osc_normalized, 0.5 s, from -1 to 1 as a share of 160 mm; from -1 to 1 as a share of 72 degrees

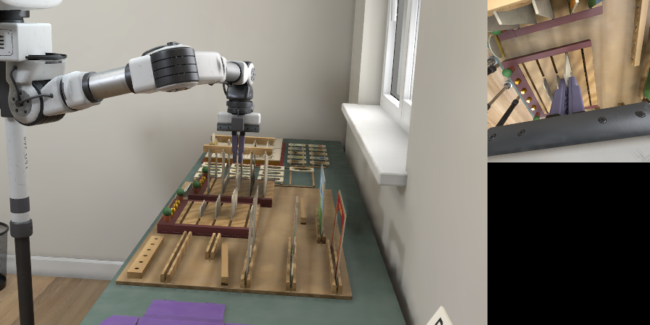R 688 234 165, 1 -5 -100, 100 -1 1, 2. Base. Camera 816 -1447 526, -6 97 -22, 100 7 3

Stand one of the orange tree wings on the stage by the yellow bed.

[0.032, -0.042, -0.046, 0.029, 0.028, 0.000, 1.00, 0.000, 0.000, 0.000]
